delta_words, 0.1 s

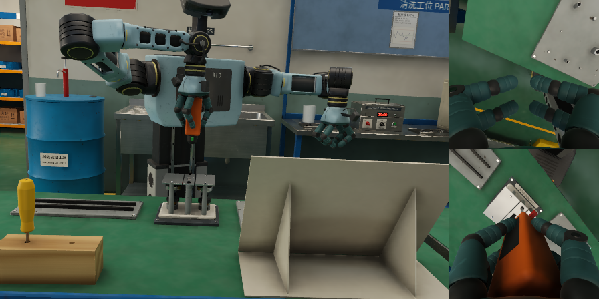R -83 162 1181, 0 100 0, 67 0 74, 17, tips 19 -16 130, 19 17 131, -19 18 131, -19 -18 130. L 349 235 1275, 0 100 0, -89 0 -45, 13, tips 18 14 109, 19 -14 109, -19 -15 109, -19 14 109. Base. Camera 415, 1 19 98, 100 -5 0

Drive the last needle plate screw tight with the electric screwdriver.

R left 1 down 5 tipaway 0 close 15t499522489i501465478m502463478r501535480 L right 0 close 1t500500500i500500500m500500500r500500500 B500500500
